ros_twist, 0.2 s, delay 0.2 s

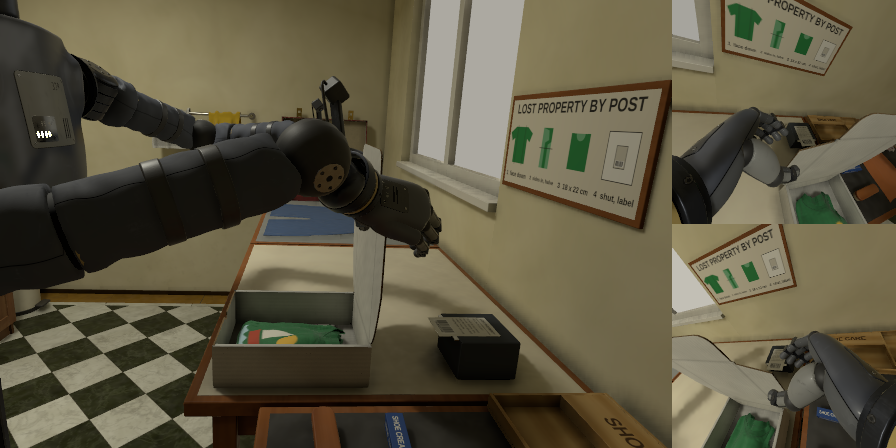R 662 -173 305, 2 81 -58, 100 -2 0, 52, tips 15 13 125, 21 81 126, 4 81 125, -12 81 122, -27 83 109. L 653 221 306, 7 -82 -57, -100 -8 0, 51, tips 15 -14 125, 21 -80 125, 4 -80 125, -13 -80 122, -28 -83 109. Base. Camera 556 -754 442, 5 97 -23, 100 -4 5

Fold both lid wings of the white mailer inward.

right_twist: {linear: {x: 0.003, y: 0.008, z: -0.009}, angular: {x: 0.00, y: 0.00, z: 0.00}}
right_gripper: {position: 0.047}
right_thumb: {thumb_x: -0.001, thumb_y: 0.029, thumb_z: -0.003}
right_index: {index_x: -0.003, index_y: -0.015, index_z: -0.002}
right_middle: {middle_x: 0.000, middle_y: -0.006, middle_z: -0.002}
right_ring: {ring_x: 0.000, ring_y: -0.009, ring_z: 0.000}
right_little: {little_x: 0.000, little_y: -0.007, little_z: 0.000}
left_twist: {linear: {x: 0.003, y: -0.016, z: -0.011}, angular: {x: 0.00, y: 0.00, z: 0.00}}
left_gripper: {position: 0.051}
left_thumb: {thumb_x: 0.000, thumb_y: 0.000, thumb_z: 0.000}
left_index: {index_x: 0.000, index_y: 0.000, index_z: 0.000}
left_middle: {middle_x: 0.000, middle_y: 0.000, middle_z: 0.000}
left_ring: {ring_x: 0.000, ring_y: 0.000, ring_z: 0.000}
left_little: {little_x: 0.000, little_y: 0.000, little_z: 0.000}
cmd_vel: {linear: {x: 0.000, y: 0.000}, angular: {z: 0.00}}
